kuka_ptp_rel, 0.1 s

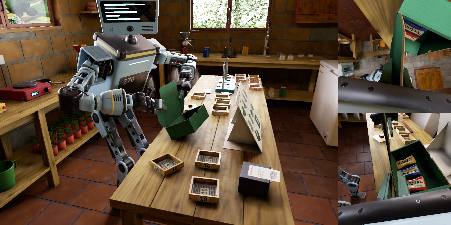R joints 87 62 -81 120 -58 35 -81, 412 -103 933, 2 89 -46, 93 14 33, 13. L joints 83 69 -83 138 67 -20 -24, 378 104 932, 30 -83 -46, 93 15 32, 13. Torso joints 423. Base. Camera 1174 -1102 1406, -55 75 -37, 81 58 -2

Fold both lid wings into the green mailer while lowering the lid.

R: PTP_REL {A1 3.41, A2 -0.34, A3 -1.23, A4 -0.74, A5 -1.99, A6 3.23, A7 5.87}
L: PTP_REL {A1 3.49, A2 0.22, A3 -0.14, A4 -0.77, A5 6.94, A6 -4.89, A7 -1.47}
